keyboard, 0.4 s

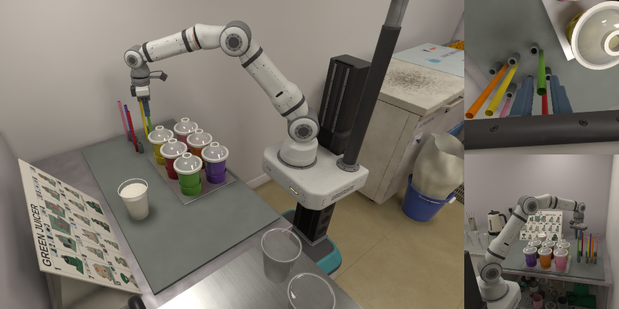R -344 556 1044, 0 100 0, 25 0 -97, 21. Base. Camera 757, 0 59 80, 100 -1 0

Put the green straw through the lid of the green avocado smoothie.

> f4 x6
